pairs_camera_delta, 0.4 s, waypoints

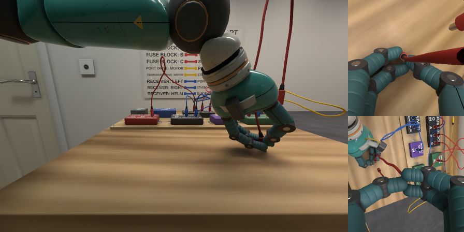R 170 -230 192, -13 80 58, 11 -57 81, 0, tips 0 -7 129, 12 3 130, -12 3 131. L 173 47 225, 62 69 37, 66 -20 -73, 0, tips 0 7 145, 12 -13 147, -12 -3 144. Base. Head 0 13. Camera 125, 0 -98 -22

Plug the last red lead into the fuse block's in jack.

R: position x=+7 y=-8 z=-1 rotation rx=+0.0 ry=+1.7 rz=+1.4 thumb thumb_x=+0 thumb_y=+4 thumb_z=-3 index index_x=+0 index_y=-2 index_z=-2 middle middle_x=+0 middle_y=-4 middle_z=-2 | L: position x=-1 y=-15 z=+0 thumb thumb_x=+0 thumb_y=-8 thumb_z=-3 index index_x=+0 index_y=+12 index_z=-5 middle middle_x=+0 middle_y=+2 middle_z=-1 | base forward=+0 left=+0 turn_left=+0.0
